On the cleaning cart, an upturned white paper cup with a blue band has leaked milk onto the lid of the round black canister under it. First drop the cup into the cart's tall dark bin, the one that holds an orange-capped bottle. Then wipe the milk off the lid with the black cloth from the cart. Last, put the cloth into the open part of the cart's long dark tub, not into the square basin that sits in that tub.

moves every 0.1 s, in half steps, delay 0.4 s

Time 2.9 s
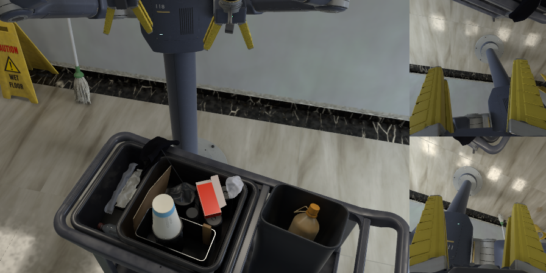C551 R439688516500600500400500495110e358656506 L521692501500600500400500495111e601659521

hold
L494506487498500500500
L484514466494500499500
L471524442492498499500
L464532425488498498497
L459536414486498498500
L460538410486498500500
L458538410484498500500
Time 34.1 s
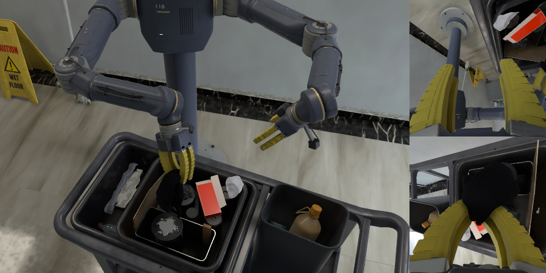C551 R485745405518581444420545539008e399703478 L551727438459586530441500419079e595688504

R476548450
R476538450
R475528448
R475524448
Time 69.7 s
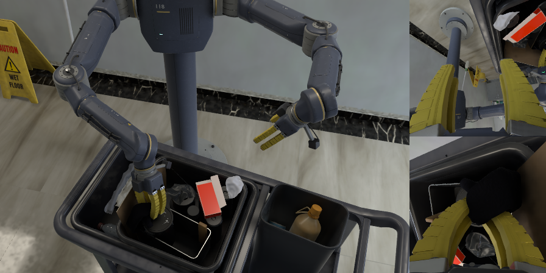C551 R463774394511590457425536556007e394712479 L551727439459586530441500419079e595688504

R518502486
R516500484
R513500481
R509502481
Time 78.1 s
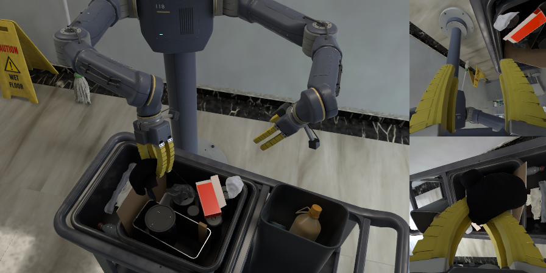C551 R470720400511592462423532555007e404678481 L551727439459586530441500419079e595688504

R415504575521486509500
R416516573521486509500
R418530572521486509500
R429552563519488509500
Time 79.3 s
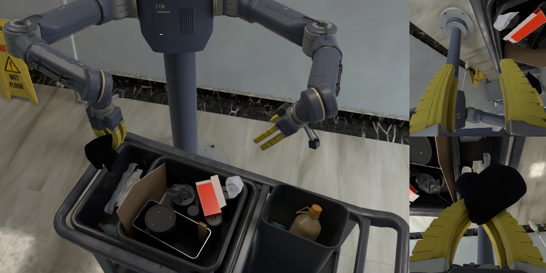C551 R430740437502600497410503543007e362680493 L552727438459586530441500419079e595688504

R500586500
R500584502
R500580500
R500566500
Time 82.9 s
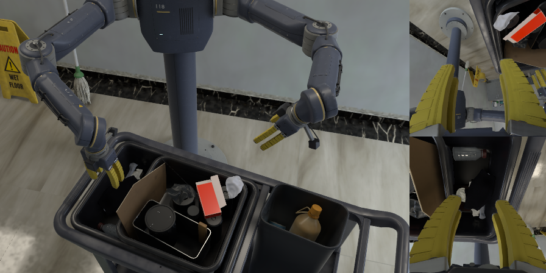C551 R424761419500600500409500540061e371694486 L552727438459586530441500419079e595688504

R507502495
hold
hold
hold
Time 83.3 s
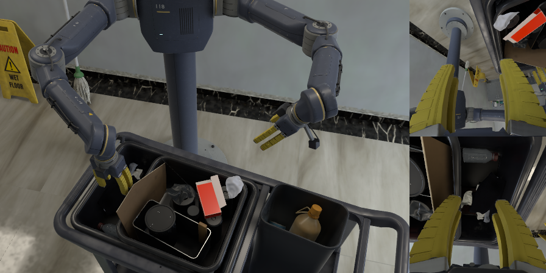C551 R430766415500600500407500536061e378697483 L552727439459586530441500419079e595688504

R504500499
R508500497
R510500497
R510500497
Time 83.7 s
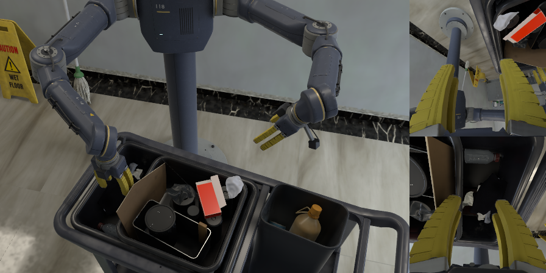C551 R431766415500600500407500536061e379697483 L552727438459586530441500419079e595688504

R510500497
R511502495
R511500495
R510500497
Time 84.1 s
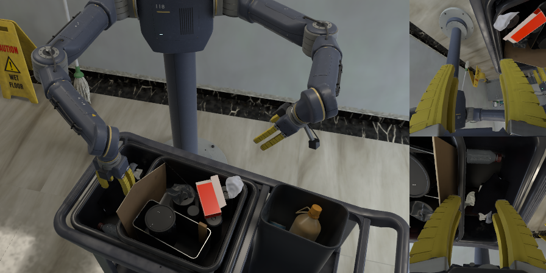C551 R433766414500600500407500536061e380697482 L552727438459586530441500419079e595688504

R510500497
R509500495
R509500495
R510500497
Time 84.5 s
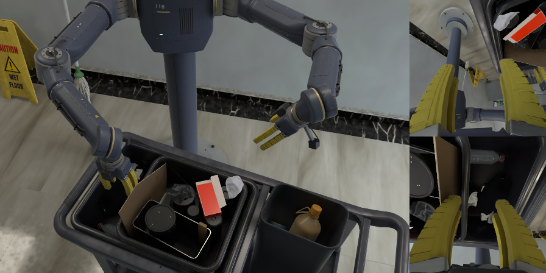C551 R435766413500600500407500536061e383697482 L552727438459586530441500419079e595688504

R510500497
R511500495
R511500495
R510500497
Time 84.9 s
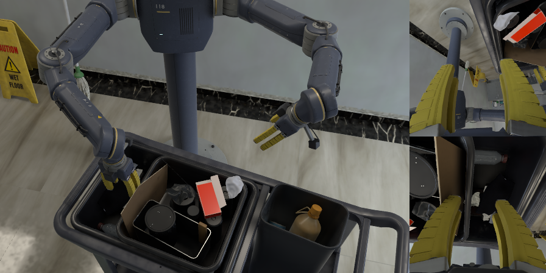C551 R437766412500600500407500536061e385697481 L552727438459586530441500419079e595688504

R510500497
R510500497
R513500496
R511500495
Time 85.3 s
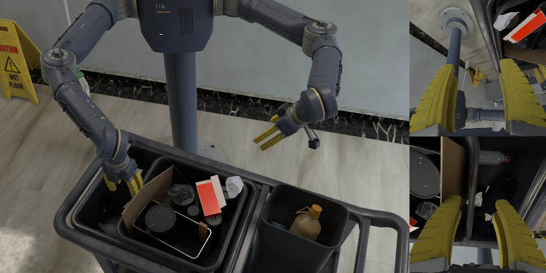C551 R439766412500600500407500536061e388697480 L552727438459586530441500419079e595688504

R510502497
R508502497
R506500497
hold
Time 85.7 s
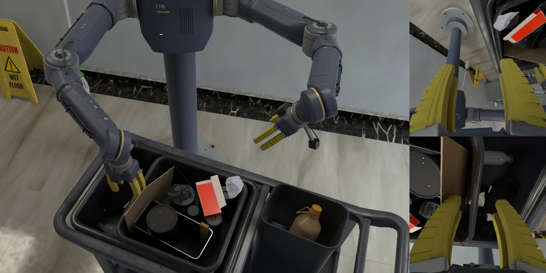C551 R442766411500600500407500536061e390697480 L552727438459586530441500419079e595688504

hold
R500500500500498500500
hold
hold
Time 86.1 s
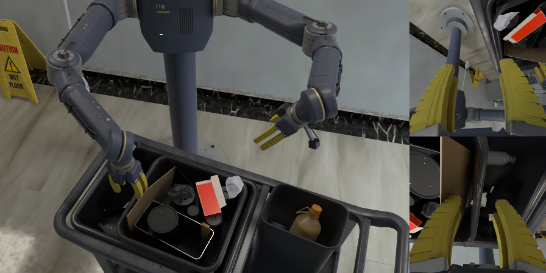C551 R443766410500600500407500536061e392698479 L552727438459586530441500419079e595688504

R489484509
R478468517e469484508
R473458523502502500500e462478511
R478458529502502500507
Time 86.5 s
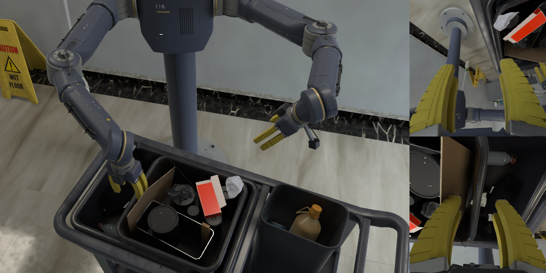C551 R443766410500600500406500535061e392698479 L552727438459586530441500419079e595688504

R484448544504500501500
R488438563504500499514
R490432571504500499500
R492430576506500499514
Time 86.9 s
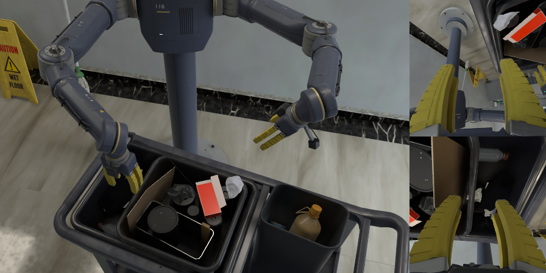C551 R439760414500600500407500536061e386695481 L551727438459586530441500419079e595688504

R496428578508500497500
R495428580508500497505
R494432578506500499500
R494436572506500499500
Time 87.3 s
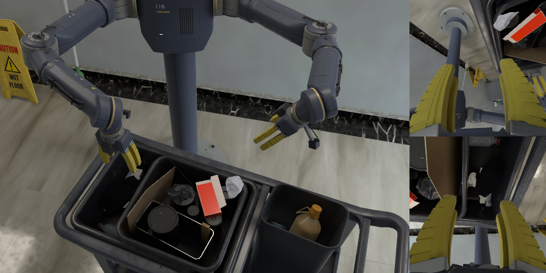C551 R436746427501600502407500536079e376686486 L551727438459586530441500419079e595688504

R497450556506500499500
R497464538506500499500
R498482518
R499494506502500500503
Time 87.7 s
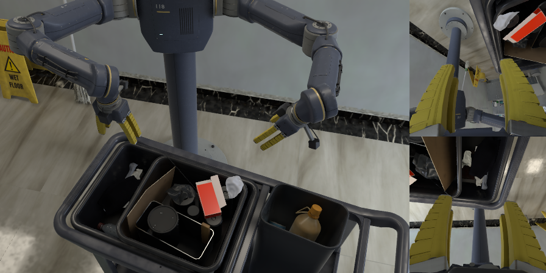C551 R435731444502600506407500536088e366676492 L552727438459586530441500419079e595688504

hold
hold
hold
hold
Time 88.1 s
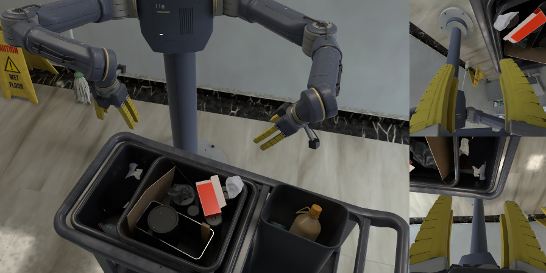C551 R434725451503600508407500536088e362672496 L552727439459586530441500419079e595688504

hold
R520506485496500501491
R543510467491500505477
R563514452487500510500
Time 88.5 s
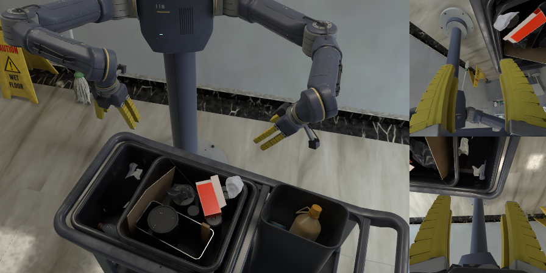C551 R435725451503600508407499536091e363672495 L552727438459586530441500419079e595688504

R572516445484502512463e588500463
R577518440482502514500e598502465
R579518438482500514461e603502469
R581518438480500513500
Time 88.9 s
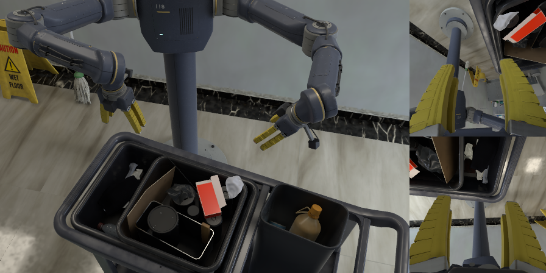C551 R441726446500600504407498536091e367672493 L552727438459586530441500419079e595688504

R579520438480500513471
R577528438480500513500
R571538439478500513483
R557552447480500512500
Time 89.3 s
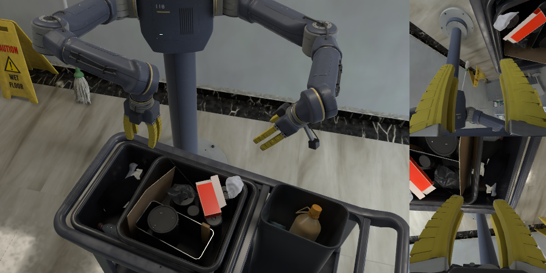C551 R457730434490599493407493537046e388671486 L552727438460586530441500419079e595688504

R540566457485502510495
R523574465487502508500
R512580473487500506496
R503584478489500507500
